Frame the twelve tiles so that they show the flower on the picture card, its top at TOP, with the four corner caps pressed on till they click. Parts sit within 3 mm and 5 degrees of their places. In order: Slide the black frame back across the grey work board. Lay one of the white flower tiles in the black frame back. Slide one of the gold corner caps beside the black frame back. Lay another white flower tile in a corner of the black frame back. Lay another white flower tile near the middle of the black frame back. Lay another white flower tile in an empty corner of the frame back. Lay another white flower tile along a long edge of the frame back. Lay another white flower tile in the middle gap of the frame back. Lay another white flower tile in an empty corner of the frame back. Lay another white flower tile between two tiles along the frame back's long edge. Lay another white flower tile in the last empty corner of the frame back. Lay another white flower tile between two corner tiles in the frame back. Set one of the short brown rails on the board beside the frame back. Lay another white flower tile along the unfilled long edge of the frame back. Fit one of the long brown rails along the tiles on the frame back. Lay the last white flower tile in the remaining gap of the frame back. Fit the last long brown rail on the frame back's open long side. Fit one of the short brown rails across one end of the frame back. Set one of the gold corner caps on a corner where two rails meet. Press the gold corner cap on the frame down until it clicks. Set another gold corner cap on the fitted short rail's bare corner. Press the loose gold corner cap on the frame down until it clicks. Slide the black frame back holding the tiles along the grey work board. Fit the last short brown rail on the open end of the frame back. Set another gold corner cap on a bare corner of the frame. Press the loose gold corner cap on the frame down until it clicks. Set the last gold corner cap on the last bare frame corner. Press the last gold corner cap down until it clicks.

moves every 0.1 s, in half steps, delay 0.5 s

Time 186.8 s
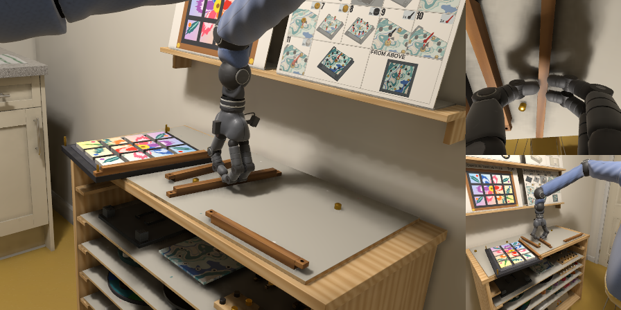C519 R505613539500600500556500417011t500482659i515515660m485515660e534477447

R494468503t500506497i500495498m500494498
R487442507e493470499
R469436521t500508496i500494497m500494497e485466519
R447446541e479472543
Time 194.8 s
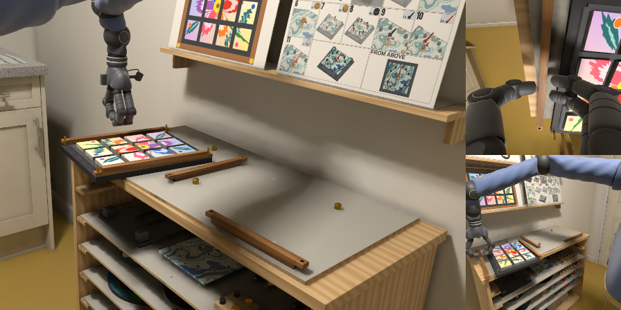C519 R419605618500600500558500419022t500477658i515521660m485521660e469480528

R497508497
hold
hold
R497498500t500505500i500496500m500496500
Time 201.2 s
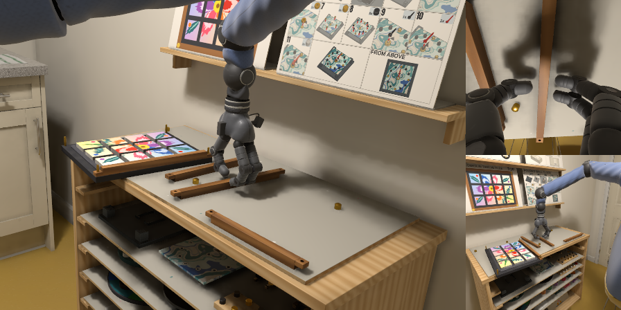C519 R508613536500600499558499418044t500466661i515533664m485533664e535479444

Rt500499500
R499498499
R504500490
R509500481501500501500
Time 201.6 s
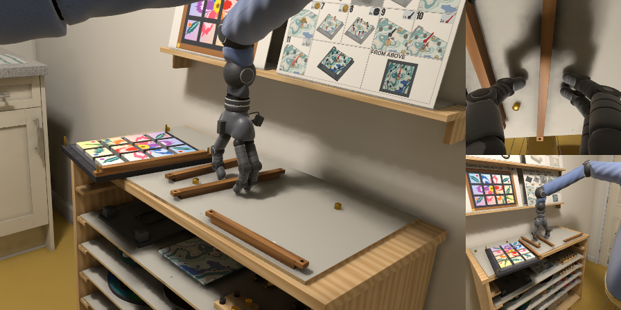C519 R508612536500600499558499418068t500454676i515545676m485545677e535479443

R512502478
R514502480
R509502484i500503500
R507502487m500503500
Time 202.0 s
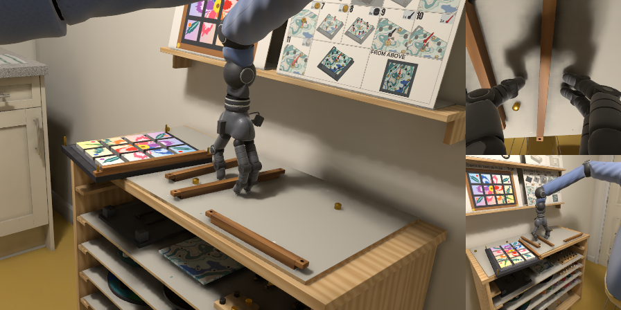C519 R508612536500600499558499418070t500453675i515545677m485545677e536479443

R505496489i500504501
R505488489i500505501
R504484490i500502500
R504482490i500499500m500500501
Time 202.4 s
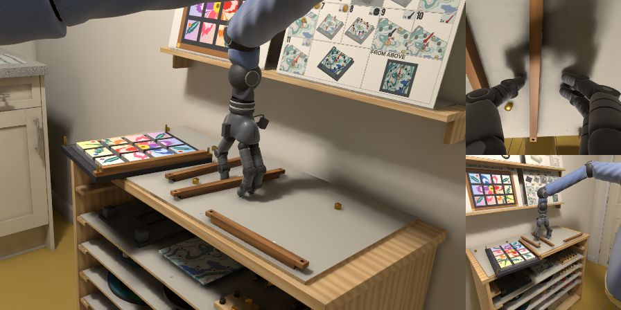C519 R511613532500600500558500418068t500453675i515543676m485543676e537480438

R504484490i500499500m500499500
R505486489i500499500m500499500
R507488487
R507490487
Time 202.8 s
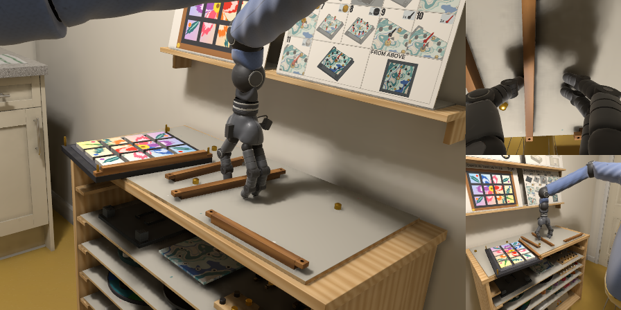C519 R513612530500600500558500418071t500453676i515547677m485546676e538479434

R507494487
R507496487
R505498489
R503498491
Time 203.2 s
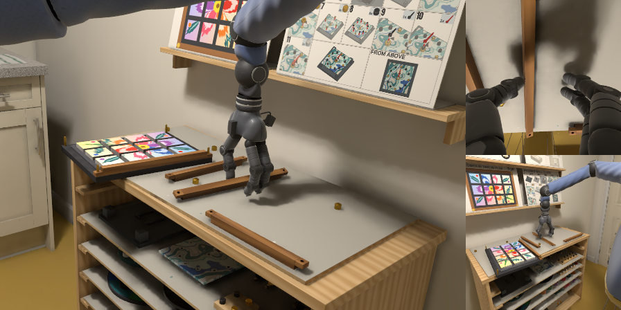C519 R514609527500600500558500418070t500453676i515546677m485545677e538478431

R500492494
R497486497
hold
R499494499
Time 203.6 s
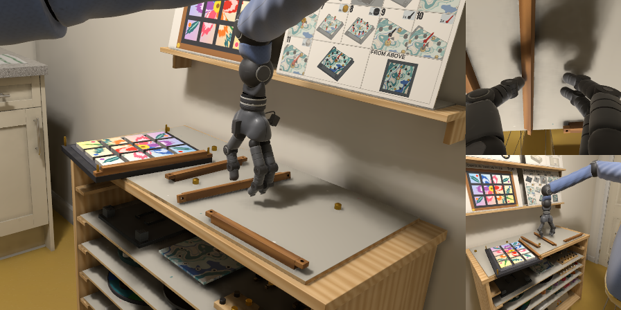C519 R516608525500600500558500418070t500453676i515546677m485545677e539479428

hold
R497496500
R497496500
hold
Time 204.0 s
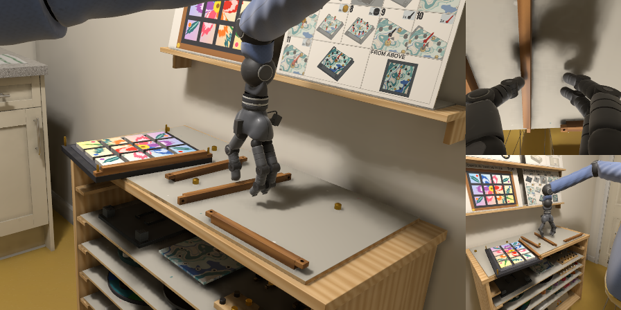C519 R517607524500600500558500418070t500453676i515546677m485545677e539478427

R496498502
R489502509e498498514
R484508517
R486512517
R490514510
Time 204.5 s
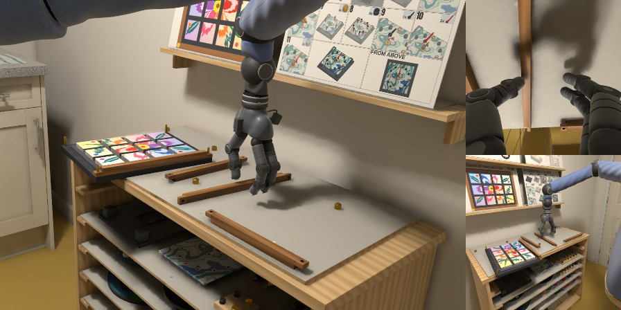C519 R517607524500600500558500418070t500453676i515546677m485545677e539478427

R494516503
R497516500
R499510499
R499504499
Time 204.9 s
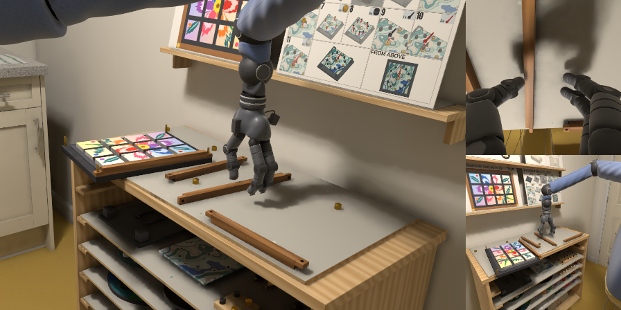C519 R515608526500600500558500418070t500453676i515546677m485545677e538478431

R498502496
R503500491
R504494490
R505486489
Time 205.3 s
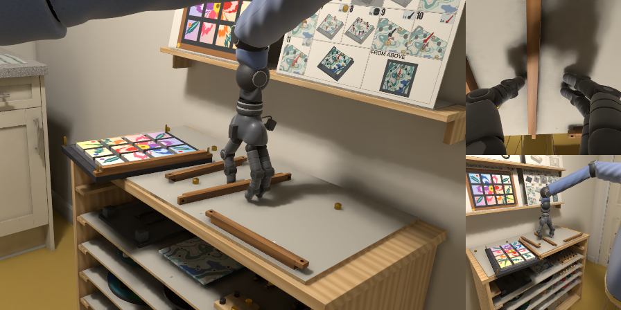C519 R514613527500600500558500418070t500453676i515546677m485545677e538480432

R504482490m500501500
R504480490
R504482490
R505486489
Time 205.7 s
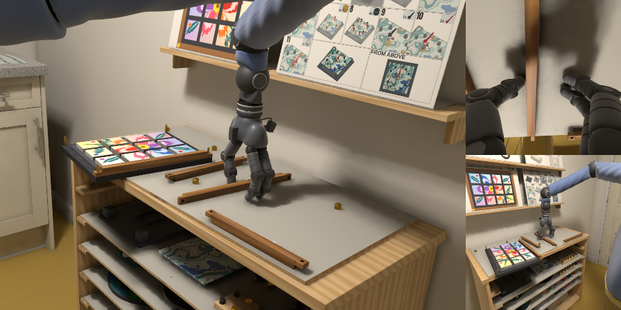C519 R515613526500600500558500418069t500453676i515544676m485545676e538480431

R507490487
R507490484
R505492486
R507494487
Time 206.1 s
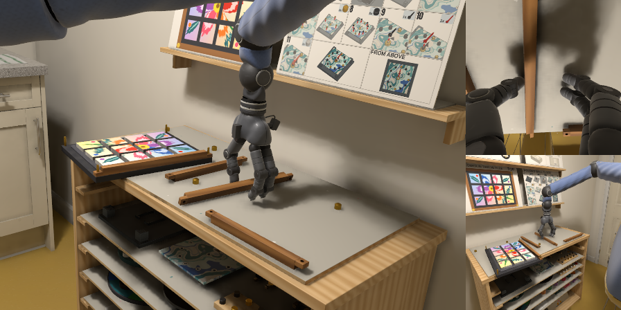C519 R517609524500600500558500418070t500453676i515545677m485545677e539479427

R508496488
R504496490
R500490494e499494499
R497486500t500504495i500496494m500496494
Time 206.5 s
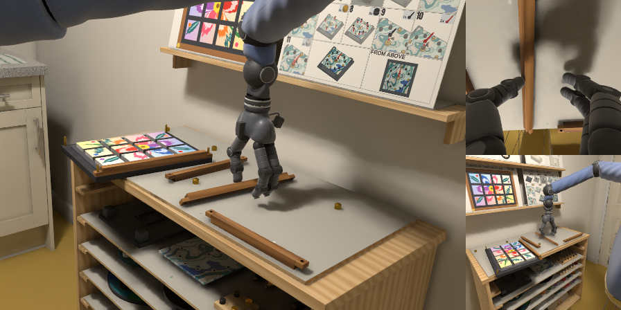C519 R518608521500600500558500418070t500453676i515545677m485545677e539479423

R492488509t500508489i500488483m500488483
R486494515t500511484
R485498519t500511487i500490489m500490489
R485498519i500491497m500490497
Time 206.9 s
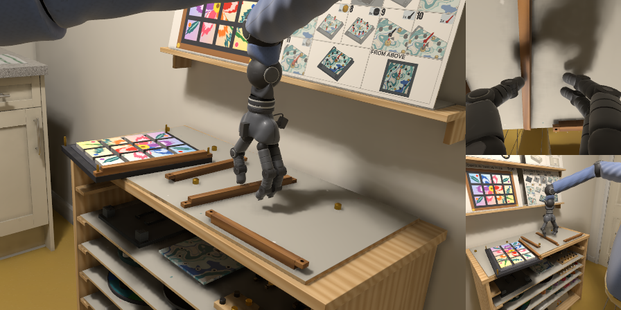C519 R520608519499600500558500418070t500453676i515545677m485545677e539478421

R485496516i500489500m500489500
R485496516t500503500i500495500m500495500
R488496513t500505501i500495500m500495500
R489496512t500506501
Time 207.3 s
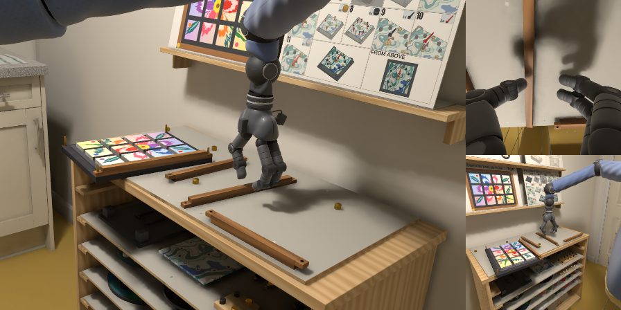C519 R518606521500600500558500418048t500463663i515533661m485533661e539477425

R492498509t500505500
R493498504t500504500
Rt500500499i500499499
Rt500502499i500497499m500497499
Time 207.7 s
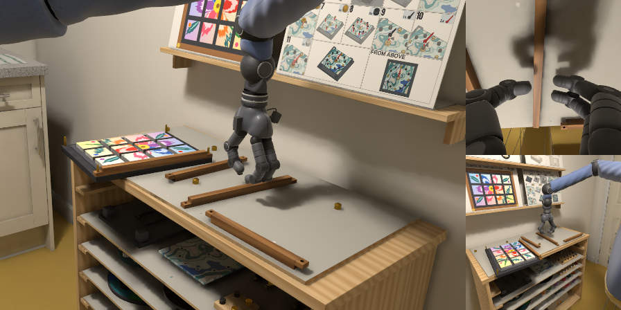C519 R516606525500600500558500418033t500469658i515524660m485524660e538477429

Rt500500499i500499500m500499500
Rt500503499i500498499m500497499
Rt500502501i500501501m500501501
hold
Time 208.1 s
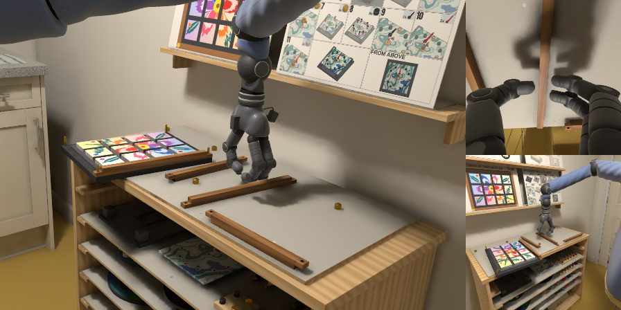C519 R515606527500600500558500418025t500475659i515522660m485522660e538477430

Rt500500501
Rm500501500
R497498500
R499510499
R499522499
R499526499
R497522500
R497514500500502497500
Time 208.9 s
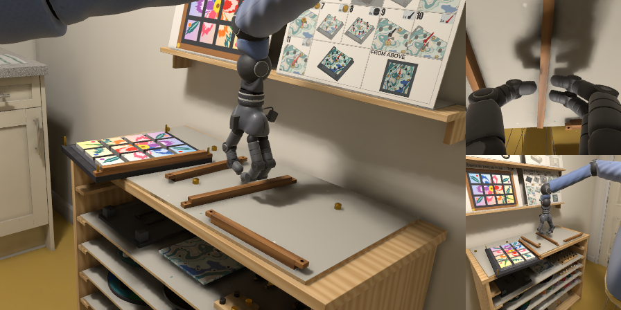C519 R515606527500600500558500418022t500477659i515521660m485521660e538477430

R497508500
R497504500500500500500
Re500500500
hold
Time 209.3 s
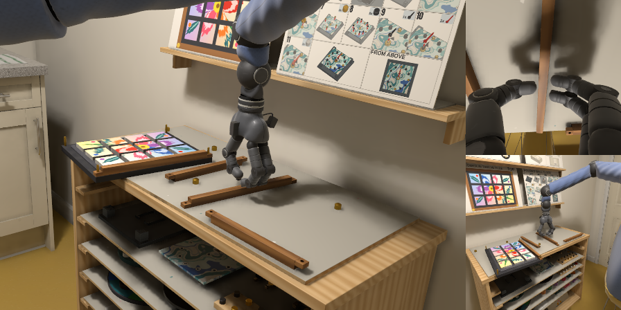C519 R515611526500600500558500418022t500477659i515521660m485521660e538480431

Rt500505500i500495500m500496500
Rm500495500
Rt500505500i500495500m500495500
Rt500504500i500495500m500495500
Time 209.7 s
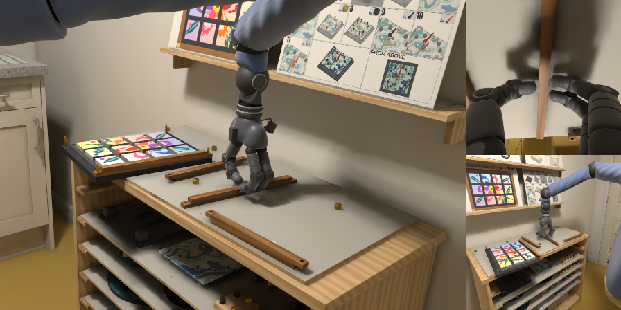C519 R515614527500600500557500418022t500477659i515521660m485521660e538480432

Rt500498500i500498500m500495500
Rt500500499i500498499m500498499
Rt500502498i500498498m500498498
Rt500504498i500497498m500498498
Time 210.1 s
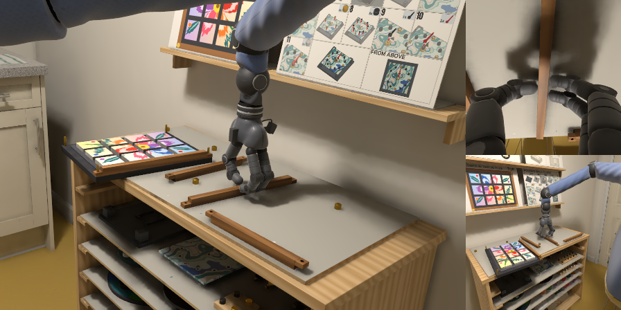C519 R515613527500600500557500418015t500481659i515518660m485518660e538480432

R497496500m500498499
hold
R497494497
Rt500504498i500497499
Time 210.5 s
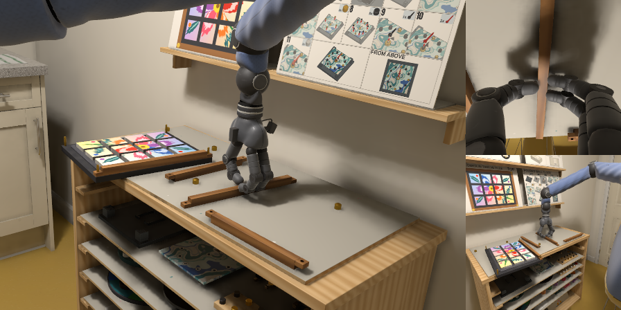C519 R515613527500600500557500418013t500480659i515516660m485515660e538480432

R497496500m500497499
Rt500505498i500496499
Rm500496498
R497492500t500506497i500495498
R496468502i500494498m500495498
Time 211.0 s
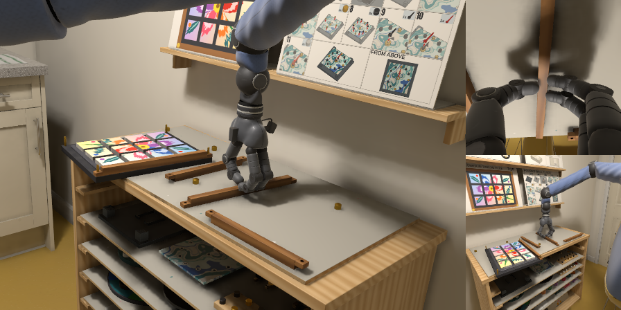C519 R515613526500600500557500418011t500482658i515515660m485515660e538480432

R489442506t500507496
R470436523
R446446543t500508496i500493497m500493497e484472546
R427466563e478478576
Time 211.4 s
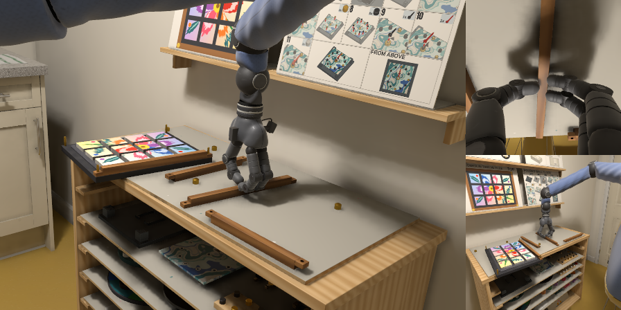C519 R515613527500600500557500418011t500482659i515515660m485515660e538480432

R413486575t500510495i500492496e473492596
R407498578e469498600
R406498579t500511494i500491496m500492496e465500599
R407496575e462504596
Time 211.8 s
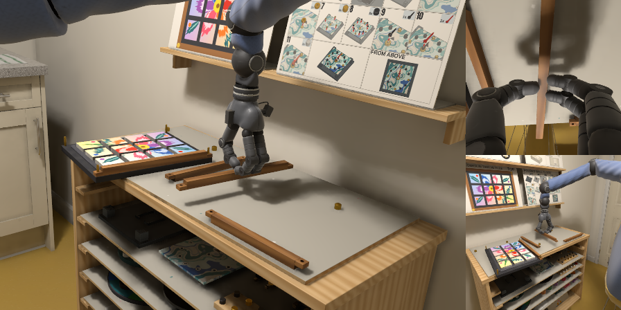C519 R509601532500600500557500418011t500482659i515515661m485515660e536474436

R406496576e459506596
R409496576e453508596
R407498578e449510595
R407498578e445510591
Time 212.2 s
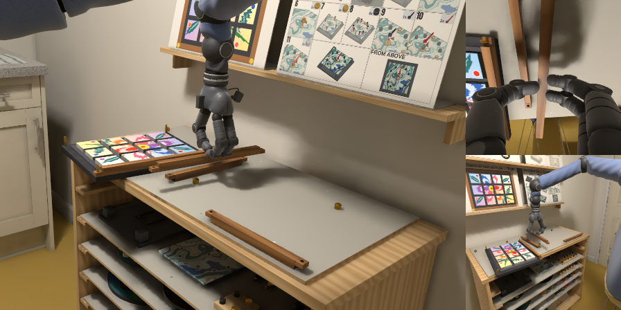C519 R489600549500600499557499418010t500482659i515515661m485515661e528471458

R407496578e442510588
R409498576e439512585
R407498578
R407498578
